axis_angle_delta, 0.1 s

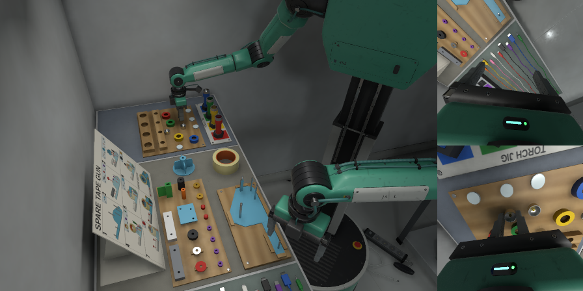R 180 -726 32, 0 0 -100, 64 76 0, 26. L 652 31 253, 0 0 -100, 0 100 0, 110. Base. Camera 1105 118 929, -62 -42 -66, -57 82 1

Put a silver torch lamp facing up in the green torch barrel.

right position: -1.0 0.9 3.7; rotation: -0.08 -0.99 -0.15 0.1; gripper: 2.0
left position: 0.0 0.0 0.0; rotation: 0.70 -0.71 -0.06 0.1
base: 0.0 0.0 0.0
